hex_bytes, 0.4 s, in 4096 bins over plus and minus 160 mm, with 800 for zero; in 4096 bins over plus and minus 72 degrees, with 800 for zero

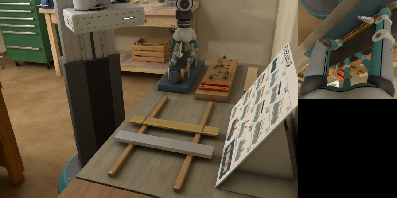R 144 433 1293, 0 100 0, 93 0 -36, 46, tips 0 -31 147, 100 -32 140, 18 25 147, -18 25 147, -98 -32 141. Camera 491, -2 44 90, 100 5 0

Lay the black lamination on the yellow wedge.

7FF7FC81D800800800CE7800800800800800800800800800800800800800800800
